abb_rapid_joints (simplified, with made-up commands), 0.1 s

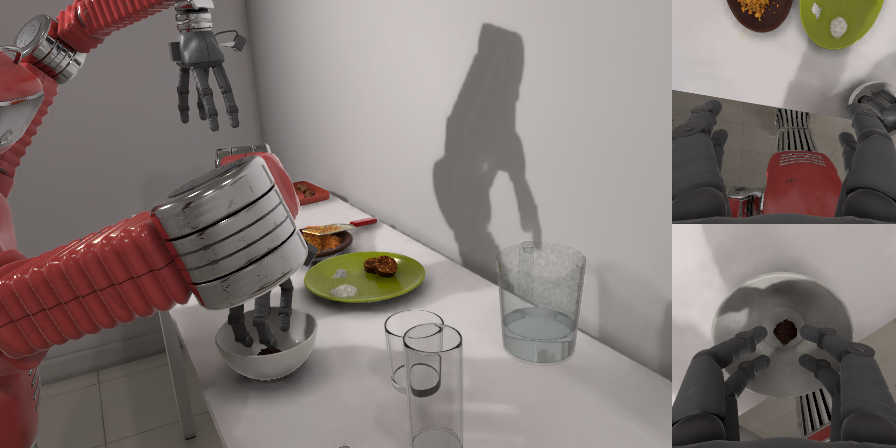R joints 138 53 -111 128 -71 83 28, 432 -213 68, 0 0 -100, -75 -66 0, 33, tips 18 -25 146, 18 25 147, -18 25 147, -18 -25 146. L joints 158 20 -109 77 -43 104 -36, 504 94 340, 0 0 -100, 0 -100 0, 126, tips 18 74 147, 18 -74 147, -18 -74 147, -18 74 147. Torso joints 209. Camera 127 -946 483, 49 81 -32, 84 -53 -8
T_ROB_R: MoveAbsJ [138.4,53.3,-111.2,127.5,-70.8,83.1,28.0], v10, fine, tool0;
T_ROB_R: g_MoveTo 33.5;
T_ROB_R: Set_thumb [18.5,-24.8,146.5];
T_ROB_R: Set_index [18.4,24.7,146.7];
T_ROB_R: Set_middle [-18.4,24.7,146.6];
T_ROB_R: Set_ring [-18.4,-24.7,146.4];
T_ROB_L: MoveAbsJ [157.6,19.9,-108.5,76.6,-43.0,103.5,-35.7], v10, fine, tool0;
T_ROB_L: g_MoveTo 126.1;
T_ROB_L: Set_thumb [18.4,74.0,146.6];
T_ROB_L: Set_index [18.4,-74.0,146.6];
T_ROB_L: Set_middle [-18.4,-74.0,146.6];
T_ROB_L: Set_ring [-18.4,74.1,146.5];
Set_torso [209.4];

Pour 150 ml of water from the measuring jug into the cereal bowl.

T_ROB_R: MoveAbsJ [141.9,52.7,-109.4,124.0,-66.7,87.1,23.5], v200, fine, tool0;
T_ROB_R: g_MoveTo 36.4;
T_ROB_R: Set_thumb [18.5,-26.8,146.5];
T_ROB_R: Set_index [18.4,26.7,146.7];
T_ROB_R: Set_middle [-18.4,26.7,146.6];
T_ROB_R: Set_ring [-18.4,-26.7,146.4];
T_ROB_L: MoveAbsJ [157.5,19.8,-108.5,76.6,-43.0,103.5,-35.7], v10, fine, tool0;
